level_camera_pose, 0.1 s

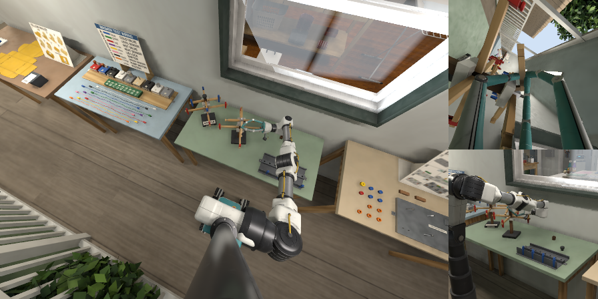R 125 911 556, -100 -9 3, 9 -100 -2, 11, tips 0 -14 197, 12 2 200, 8 6 195. Base. Camera 1179, 0 92 38, 100 0 0
R531728389400491503509400498011t500500500i500500500m500500500 B500500500

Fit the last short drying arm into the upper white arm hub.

R532728390400492504508400498063t500535484i445479466m531471473
